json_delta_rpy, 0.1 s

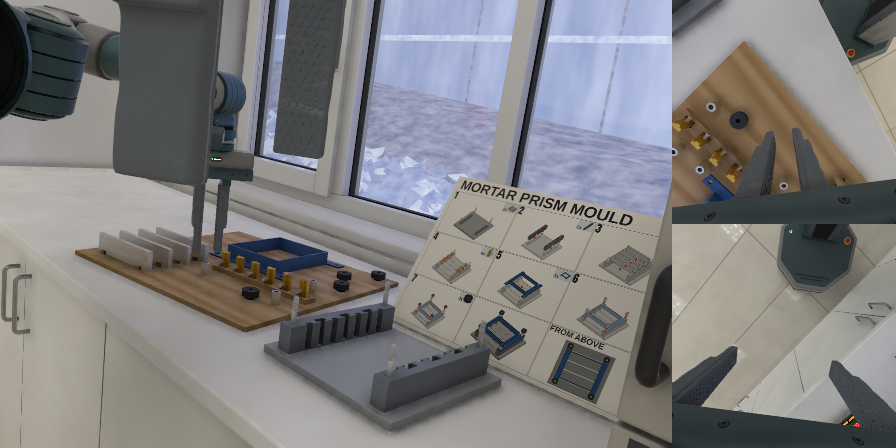R 495 -164 347, 0 0 -100, 0 100 0, 128. L 170 565 101, 1 0 -100, -85 -53 -1, 24. Base. Camera 575 -384 361, -19 96 -19, 97 21 13

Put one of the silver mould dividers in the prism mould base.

{"left": {"position": {"x": -26.2, "y": 11.9, "z": -0.6}, "rotation": {"roll": 0.0, "pitch": -0.3, "yaw": 4.1}}}
